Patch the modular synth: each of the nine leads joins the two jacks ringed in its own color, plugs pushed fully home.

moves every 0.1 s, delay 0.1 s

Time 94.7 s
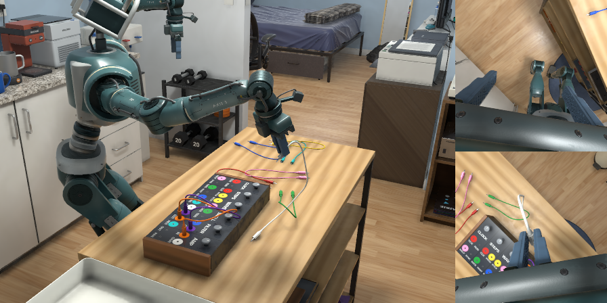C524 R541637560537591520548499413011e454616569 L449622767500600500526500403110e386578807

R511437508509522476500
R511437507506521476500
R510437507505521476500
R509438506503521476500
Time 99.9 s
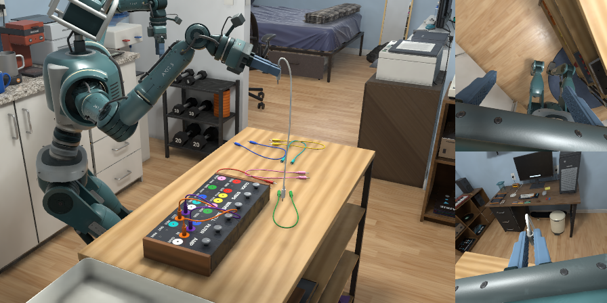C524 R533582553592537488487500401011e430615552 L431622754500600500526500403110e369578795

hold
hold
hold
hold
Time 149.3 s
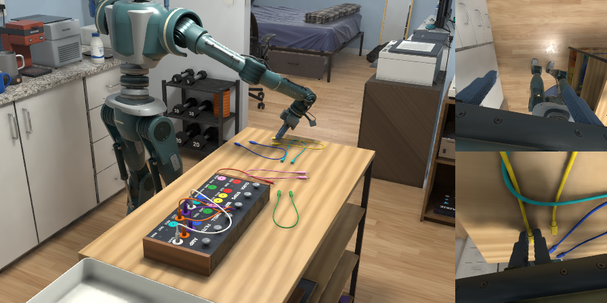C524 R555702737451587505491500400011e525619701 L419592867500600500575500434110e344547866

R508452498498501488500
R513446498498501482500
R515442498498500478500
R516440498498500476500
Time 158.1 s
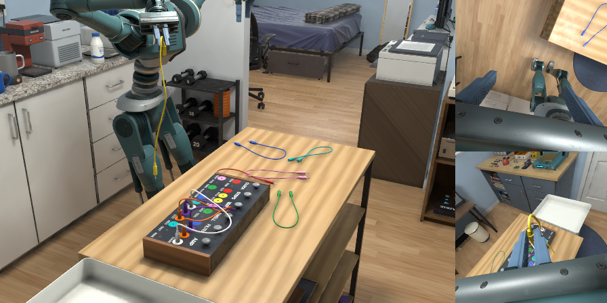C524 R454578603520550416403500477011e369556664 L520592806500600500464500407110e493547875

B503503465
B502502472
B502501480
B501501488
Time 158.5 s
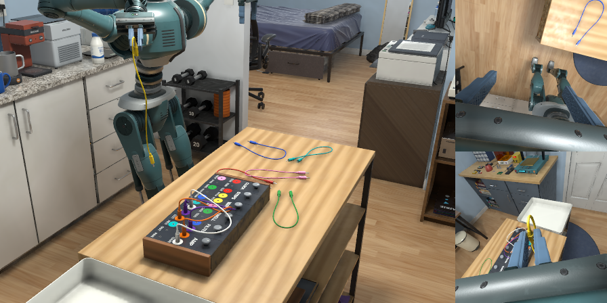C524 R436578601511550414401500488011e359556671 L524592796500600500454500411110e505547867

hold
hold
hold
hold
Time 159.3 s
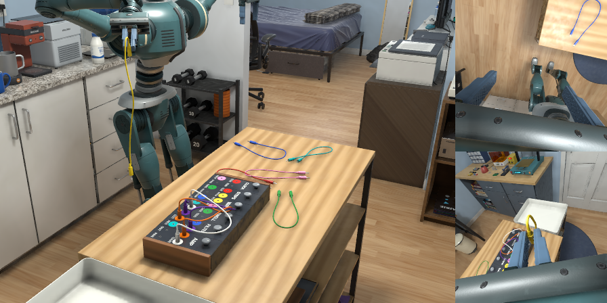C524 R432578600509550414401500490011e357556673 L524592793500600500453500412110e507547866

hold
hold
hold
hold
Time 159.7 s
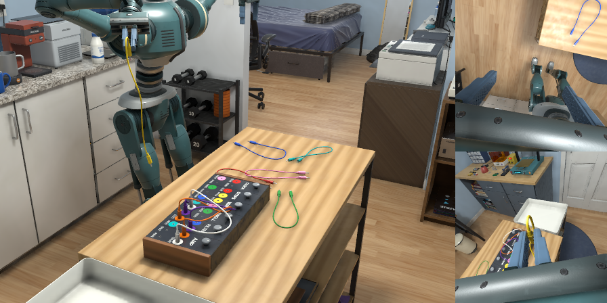C524 R432578600509550414401500490011e357556673 L524592793500600500452500412110e507547866

hold
hold
hold
hold
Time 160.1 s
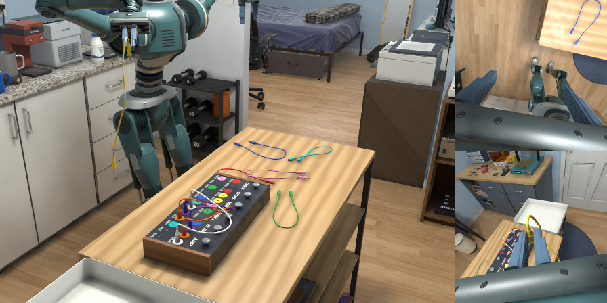C524 R432578600509550414401500490011e357556673 L524592793500600500452500412110e507547866

R506500505500491500500
R512500511500482500500
R515500516501475500500
R518501518501471500500
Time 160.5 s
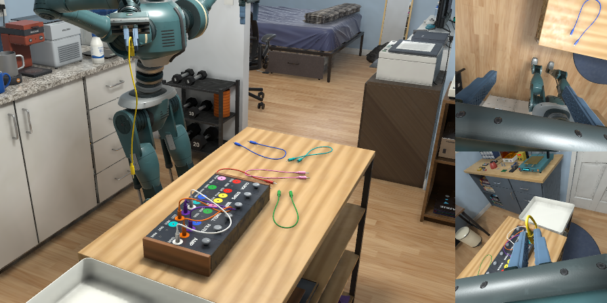C524 R435578603519550416403500478011e354558674 L525592793500600500452500412110e507547866

R517506517501472500500
R514512515501475500500
R509523511501482501500
R505533506501489501500
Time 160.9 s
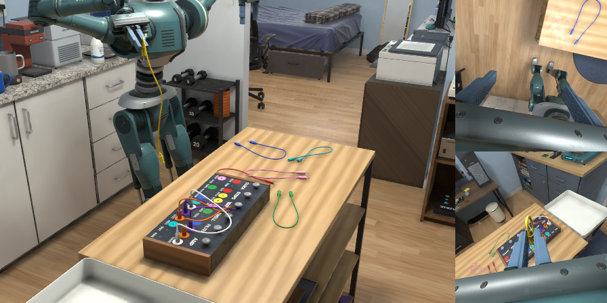C524 R441581610550552431419500442011e347565679 L525592793500600500452500412110e507547866

R502541502501494501500
R501545500500496500500
R500546500500497500500
R499545500501497501500
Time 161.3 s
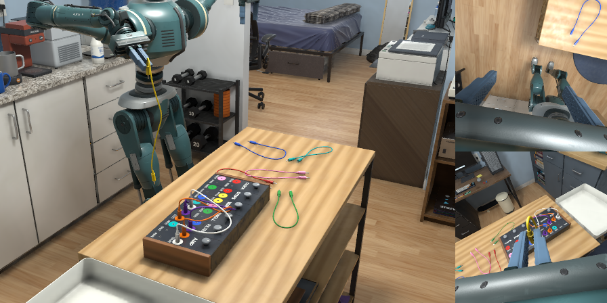C524 R443597611558553438426500432011e344568680 L525592793500600500452500412110e507547866

R499545500501497501500
R500546499501497501500
R500546499
R502544497501498501500
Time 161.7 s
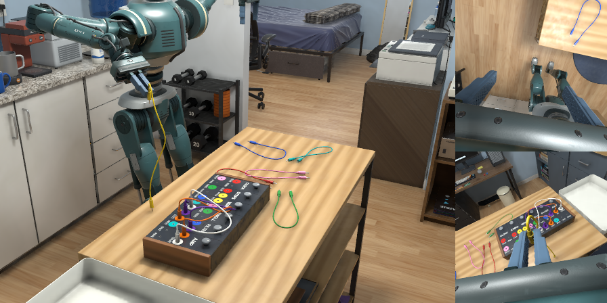C524 R443617611560554441430500429011e345571678 L525592793500600500452500412110e507547866

R509541493501496501500
R517538487501495501500
R528533479501494501500
R538530472501494501500
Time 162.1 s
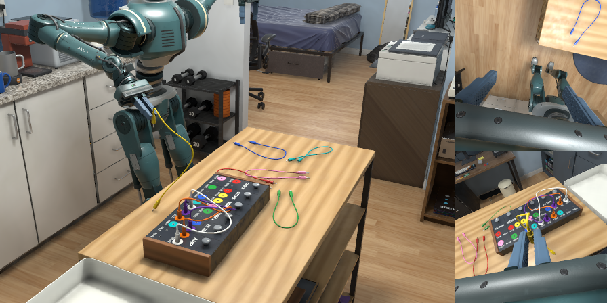C524 R446635608562556445434500425011e349579670 L524592793500600500452500412110e507547866

R545527468501493501500
R547526466501493502500
R548525465501492502500
R547524466501492501500
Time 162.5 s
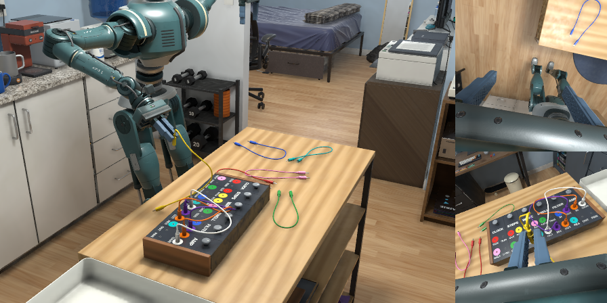C524 R464647595566558453442500419011e366589655 L525592793500600500452500412110e507547866

R547523465500493501500
R548523465500493501500e562535486
R543523470500493501500e561531493
R538521476500494501500
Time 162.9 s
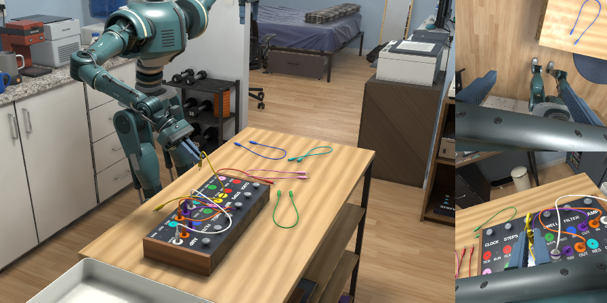C524 R484658581570560461451500413011e389605647 L524592793500600500452500412110e507547866

R529525487500495501500
R520527499500497500500
R510529508500498500500
R503528514
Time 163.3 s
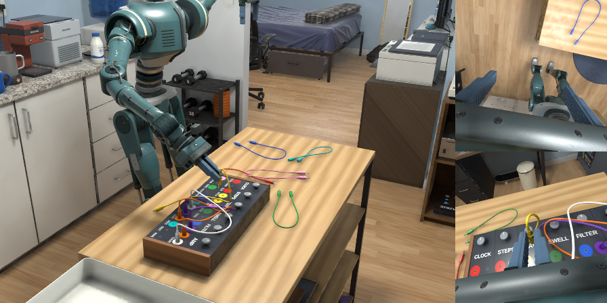C524 R497669575572561466458500409011e410616648 L525592793500600500452500412110e507547866

R500523515
R500517513
R500510507
R500504503501500500500
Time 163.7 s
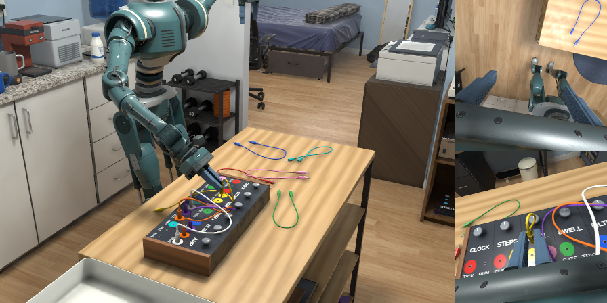C524 R498679580572561467458500409011e409620650 L524592793500600500452500412110e507547866

hold
hold
R497499503499500500500
R495499506498500501500
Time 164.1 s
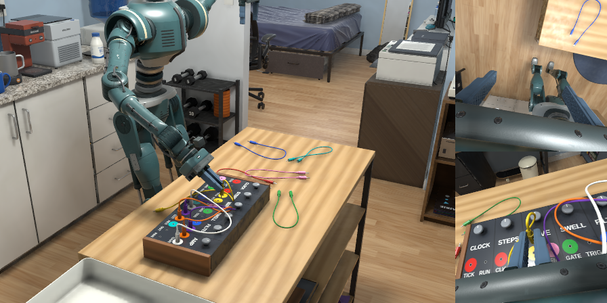C524 R498680581572561467458500409011e409621650 L524592793500600500452500412110e507547866

R494499507
R495499505
R497500503
hold
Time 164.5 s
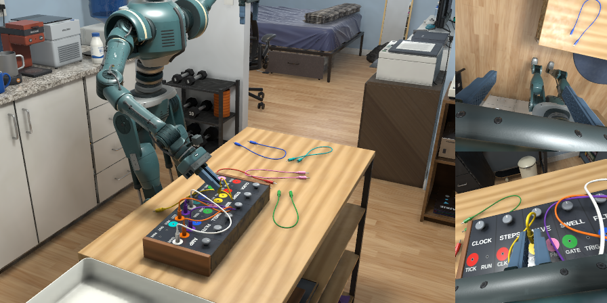C524 R495680584571561466458498409011e404618649 L524592793500600500452500412110e507547866

hold
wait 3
R501500501
hold
hold
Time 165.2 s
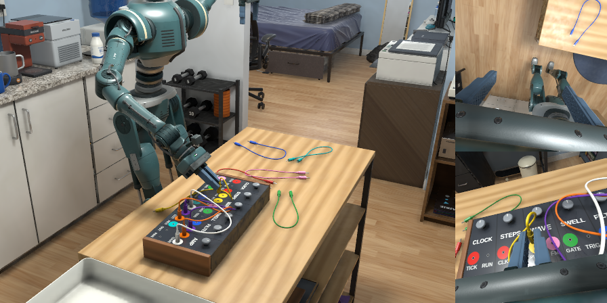C524 R495680584571561466458498409011e404618649 L524592793500600500452500412110e507547866

hold
R500504501498500496500
R498508500496500494500
R497508500497500496500
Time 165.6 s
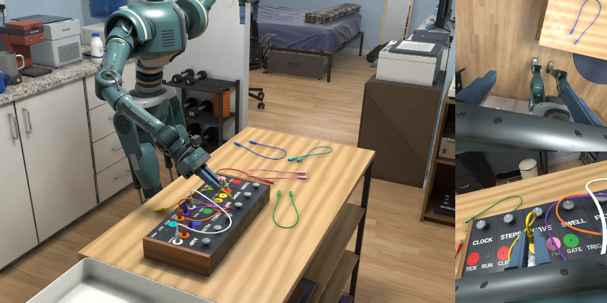C524 R495681584573558465458498409011e404619649 L525592793500600500452500412110e507547866

R499502499499500498500
R500500500
hold
hold
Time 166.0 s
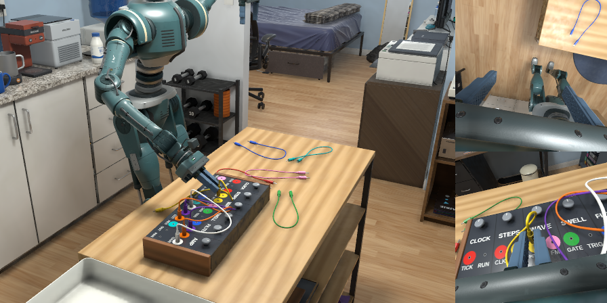C524 R495682584575556464458498409011e403623651 L525592793500600500452500412110e507547866

R500501500
R500503500501500500500
R500505500
R500506500
R500506501
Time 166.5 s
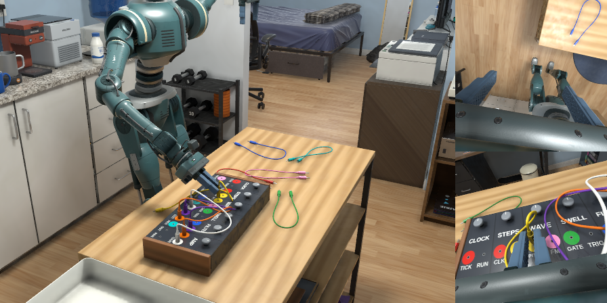C524 R495683584575556465458499409011e403624651 L525592793500600500452500412110e507547866

R500505500
hold
hold
hold
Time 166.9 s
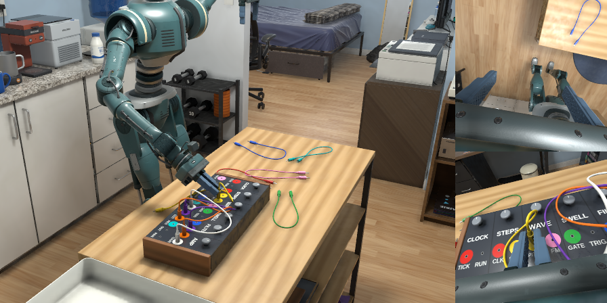C524 R495685584575556465458499409011e404625652 L524592794500600500452500412110e507547866

R500503500500500501500
R500505500
R500507500500501502500
R500508500
R500509500
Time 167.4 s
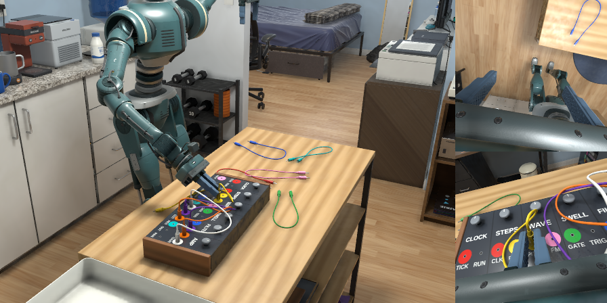C524 R495685584574556464457498410011e404625652 L524592794500600500452500412110e507547866

R500512500501499502500
R500514500
R500517500501500503500
R500519500501500504500
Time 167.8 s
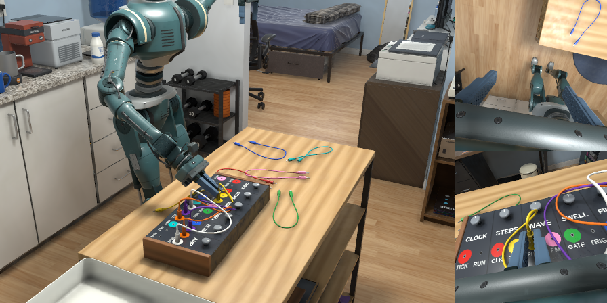C524 R495685584575556464458498409011e405626652 L524592794500600500452500412110e507547866

R500521500502500505500
R500521500
R499523501
R499525501502499505500
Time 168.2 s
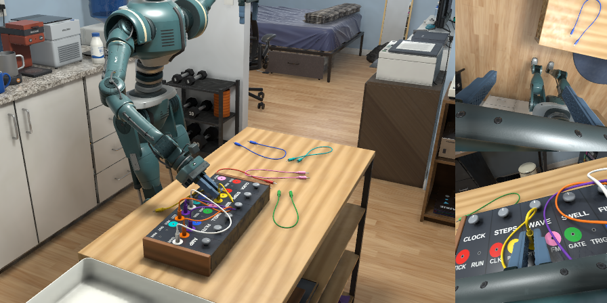C524 R495687584574556464457498410011e406627653 L524592794500600500452500412110e507547866

R502500497500500500500
hold
hold
hold
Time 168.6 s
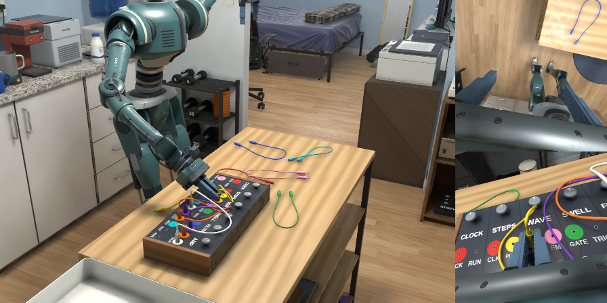C524 R495689584574558465458499409011e406627653 L525592793500600500452500412110e507547866

hold
hold
R501496498499500498500
R501497498498500497511
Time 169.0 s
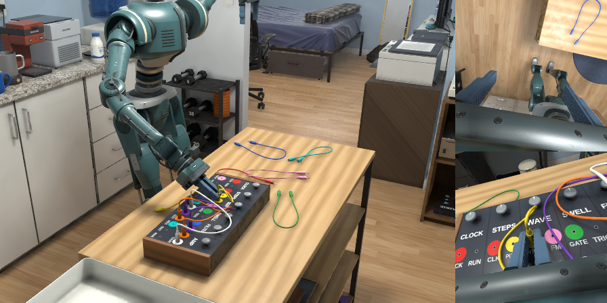C524 R495689584574558465458498409011e406627653 L524592793500600500452500412110e507547866

hold
R500499499
hold
R499499501
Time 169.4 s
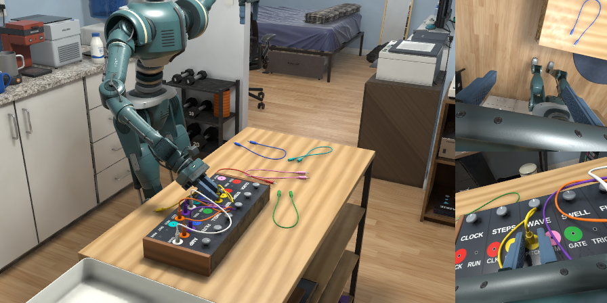C524 R495688584575555464458498409022e406628653 L525592793500600500452500412110e507547866

R493490503
R486481506
R480474509
R478469511501498502500
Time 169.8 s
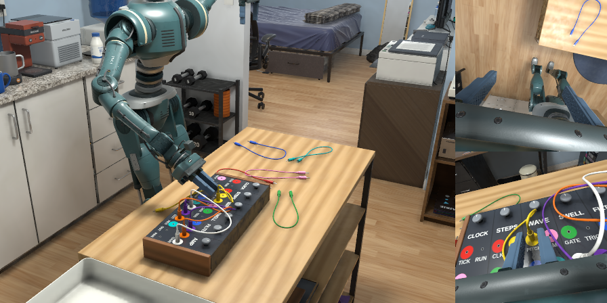C524 R491683586575555463458498409022e400624652 L525592793500600500452500412110e507547866

R478465511503495506500
R479464511505492511506
R479467510507489517500
R480474508507486522500
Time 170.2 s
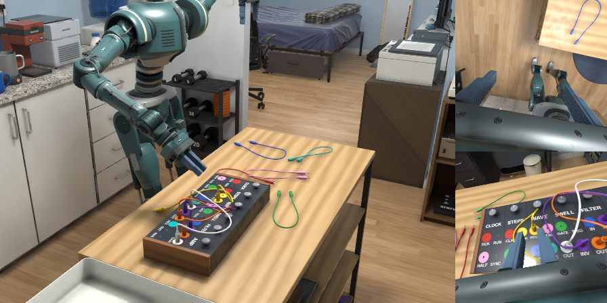C524 R482668590571565472465498406026e387609648 L524592793500600500453500412110e507547866

R480485507507484525500e513490495
R480498506506483526500e523495494
R480512506504482527500
R480523505502483527500
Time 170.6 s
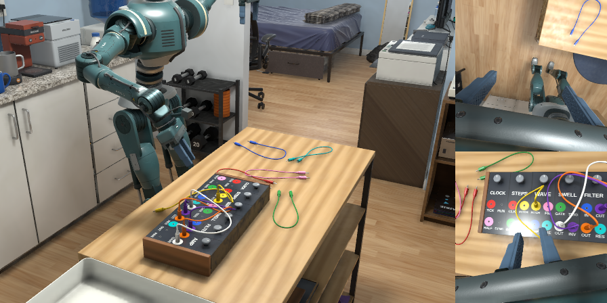C524 R473664593547588493488498401028e391604647 L524592793500600500452500412110e507547866

R479532505501483527500
R478536504499483527500
R478538503497483527500
R479537502495483527500
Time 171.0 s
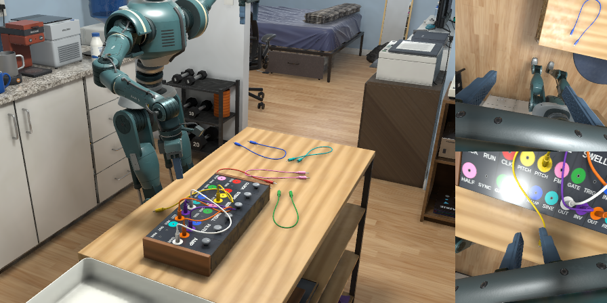C524 R464677595510600500514499401028e404607646 L525592793500600500452500412110e507547866

R480536501494484526500
R481533500493486523500
R484526500494488518500
R489518500495491513500
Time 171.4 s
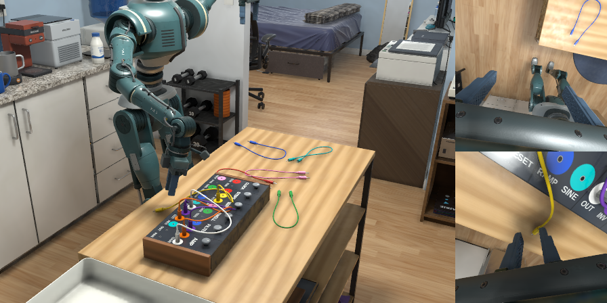C524 R455692595475596490536499407028e416613648 L525592793500600500452500412110e507547866

R494510500497495507500
hold
hold
hold
R500491498499508497500
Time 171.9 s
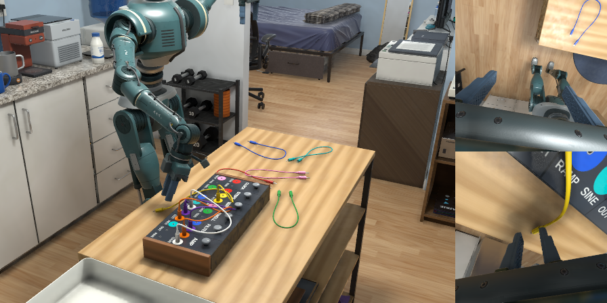C524 R453695595467593485542500409028e419615649 L524592793500600500452500412110e507547866

R499483496497517495500
R498475494495524492500
R499475495494526492500
R498478493493528492500e488487495
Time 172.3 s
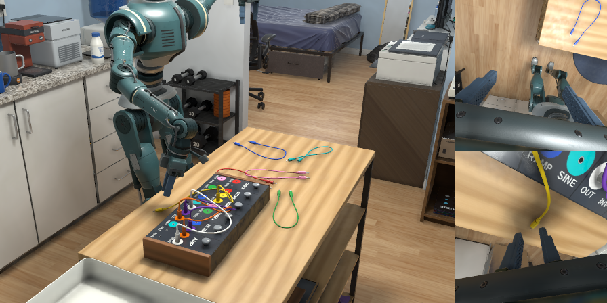C524 R453689594471595487522494403028e416613648 L525592793500600500452500412110e507547866

R498487492492528492500
R498505492492527494500
R498521493492525495500
R499528495493519497500
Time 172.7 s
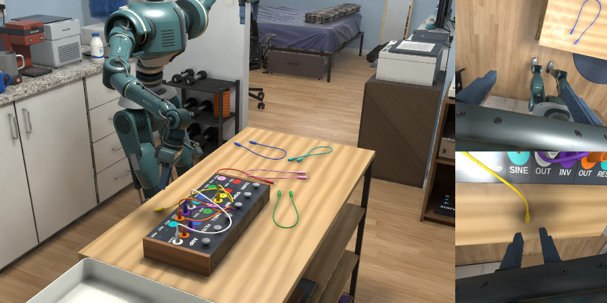C524 R452684590477596487480482404028e412610647 L524592794500600500452500412110e507547866

R498526496495513498500
R499516499497507499500
hold
hold
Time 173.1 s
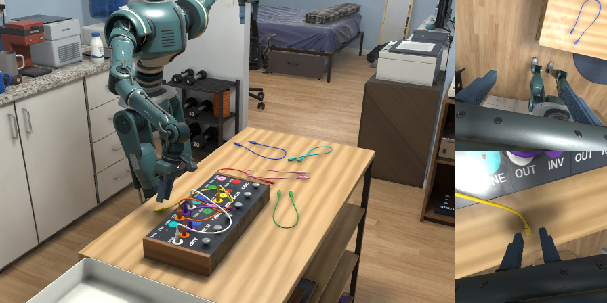C524 R451694589477596484460476412028e416615649 L525592793500600500452500412110e507547866

hold
R499507500499499497493
R497515501499498494500
R496519502499498495500
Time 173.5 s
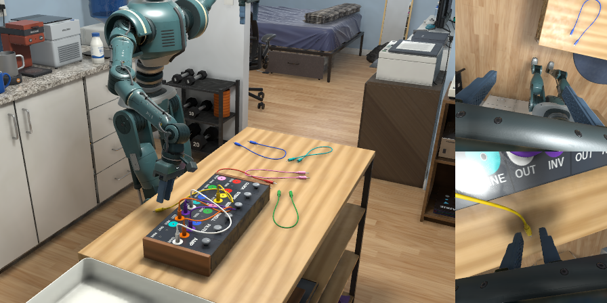C524 R451695589478596483460476412024e414615648 L525592793500600500452500412110e507547866

R497517501499499497500
R498514501
R498510501
R499506500
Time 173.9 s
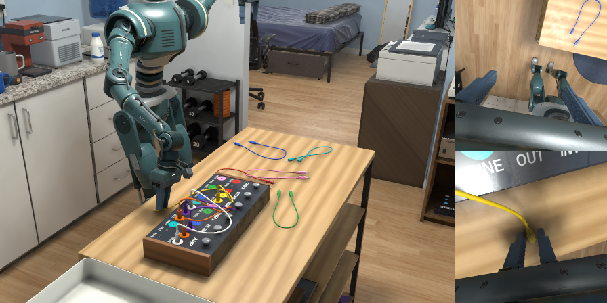C524 R450702589484597482460477411021e412618649 L525592793500600500452500412110e507547866

R500502500
hold
R500500500500500500479
hold
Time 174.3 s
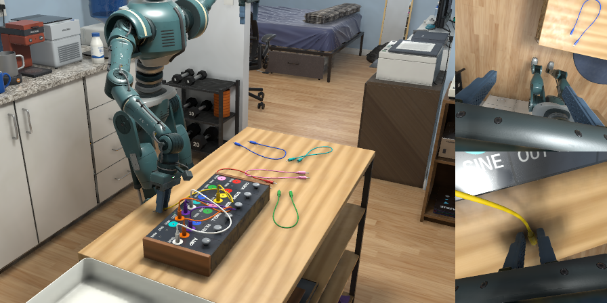C524 R450704590484597482460477411021e412619649 L525592793500600500452500412110e507547866

R500500500
hold
hold
hold
R500490500
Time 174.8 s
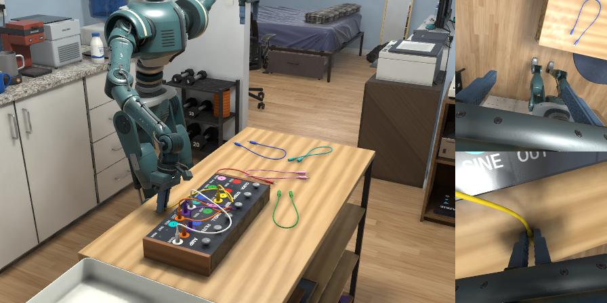C524 R449704590484597482460477411011e412619649 L525592793500600500452500412110e507547866

R502479500500499499500
R506470498499499496500
R512467497499499493500
R521461496498498488500e484481494
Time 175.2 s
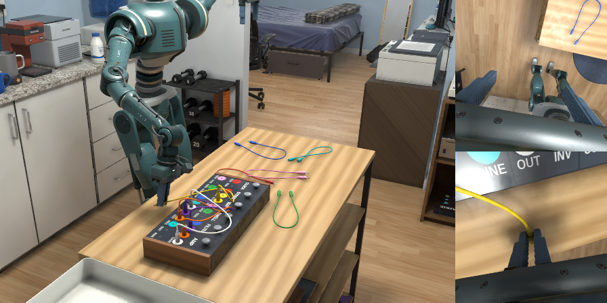C524 R451697589486597481460477411011e408615648 L524592793500600500452500412110e507547866

R529458495497497484500e484481495
R535455494497496481500
R539456493496496479500
R543464492495496477500
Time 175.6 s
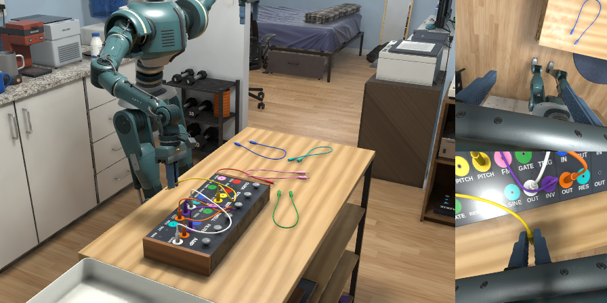C524 R462679587508597477460482410011e401607646 L524592793500600500453500412110e507547866

R546474492495497474500
R549484491495498472500
R551491491495498471500
R547498494495498473500
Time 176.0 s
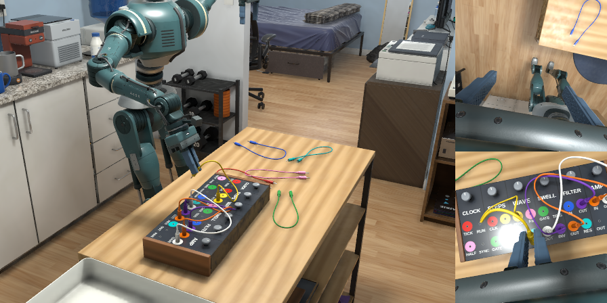C524 R481667584543586472459491409011e400608646 L524592793500600500452500412110e507547866

R541503497495499476500
R527511504496500483500
R515519511498501490500e501512504
R507524516499500495500
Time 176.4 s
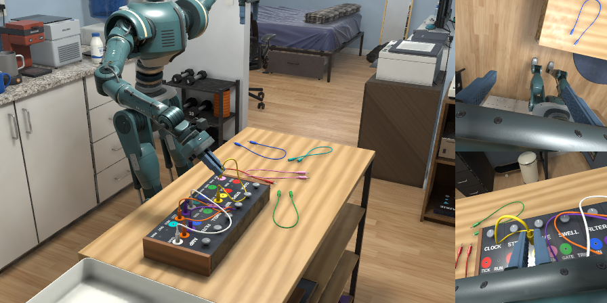C524 R498668583569565468459499409011e405616648 L525592793500600500452500412110e507547866

R502525517
R500522515
R500516512
R500509506
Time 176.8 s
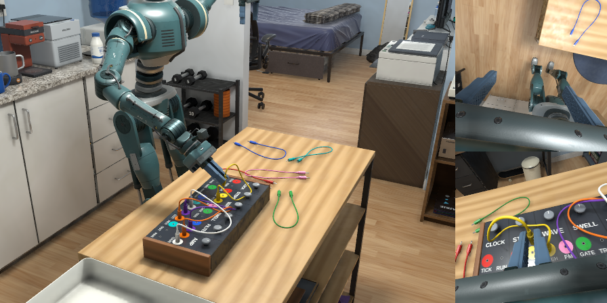C524 R500678589572561467459500409011e403619649 L525592793500600500452500412110e507547866

hold
hold
hold
R499506504496500493500
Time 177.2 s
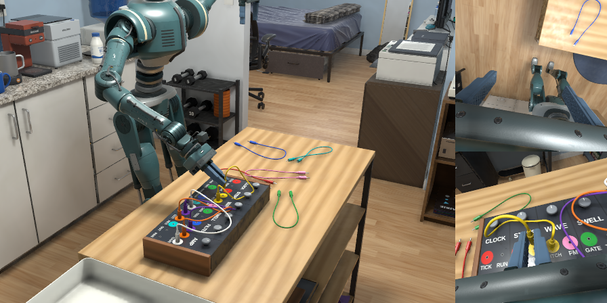C524 R500680591572561468459500409011e403620650 L525592793500600500452500412110e507547866

R497510506493500487500
R496510503494500490500
R497503499
hold
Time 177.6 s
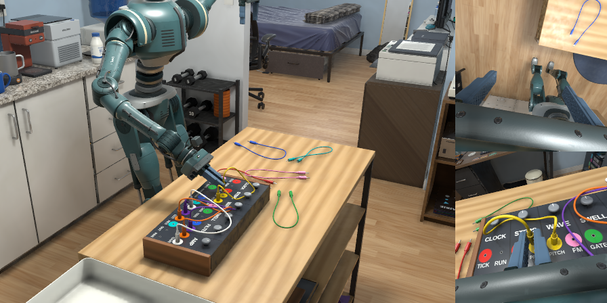C524 R499683592579550464459499409011e400627653 L524592793500600500452500412110e507547866

hold
hold
R500501500
R500503500500501499500
R500505500
